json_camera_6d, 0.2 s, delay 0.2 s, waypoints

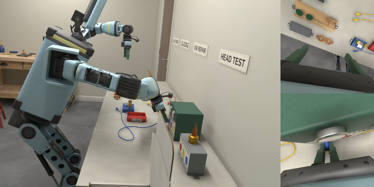R 153 153 1346, 43 86 26, 4 28 -96, 13. L -109 -289 1806, -8 96 28, 23 29 -93, 110. Base. Camera 1367, 8 -96 -28
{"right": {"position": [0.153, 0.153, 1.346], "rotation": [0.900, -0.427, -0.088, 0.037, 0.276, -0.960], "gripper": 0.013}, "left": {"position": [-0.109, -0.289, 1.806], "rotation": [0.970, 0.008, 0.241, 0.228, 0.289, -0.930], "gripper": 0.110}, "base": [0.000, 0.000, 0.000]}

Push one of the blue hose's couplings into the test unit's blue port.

{"right": {"position": [0.143, 0.137, 1.346], "rotation": [0.903, -0.421, -0.083, 0.038, 0.271, -0.962], "gripper": 0.028}, "left": {"position": [-0.110, -0.289, 1.805], "rotation": [0.971, 0.007, 0.241, 0.228, 0.289, -0.930], "gripper": 0.110}, "base": [0.000, 0.000, 0.000]}
